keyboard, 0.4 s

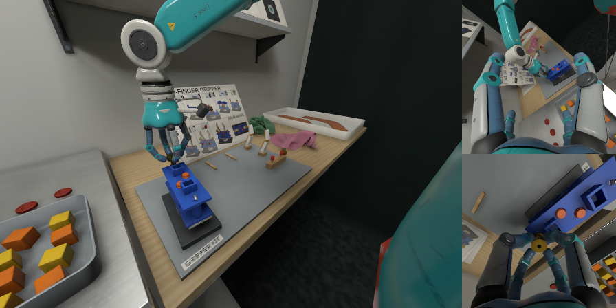R -143 176 329, 1 100 -1, -78 0 -63, 25, tips 0 -20 123, 20 0 123, 0 19 123, -18 0 123. L -298 -85 101, 66 46 60, 67 0 -74, 126, tips 0 73 123, 73 0 123, 0 -73 123, -73 0 123. Base. Head -42 28. Camera 1181, 0 47 88, 100 0 0

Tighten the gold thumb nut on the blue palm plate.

R> r1 k1 q50 j1 z5 index -2 0 1
